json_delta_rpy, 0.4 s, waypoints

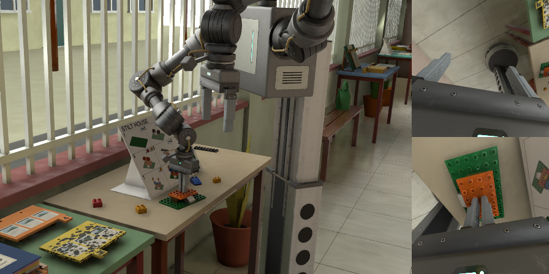R 253 -166 48, 0 0 -100, 45 -89 0, 6. L 423 470 466, 0 0 -100, 0 -100 0, 110. Base. Camera 893 1481 725, -39 -88 -26, -92 39 4

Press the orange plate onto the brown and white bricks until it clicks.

{"right": {"position": {"x": 2.2, "y": -0.6, "z": -1.1}, "grip": 0.08}, "left": {"position": {"x": 3.8, "y": -1.2, "z": -0.2}, "rotation": {"roll": 0.1, "pitch": 0.2, "yaw": 0.0}}}
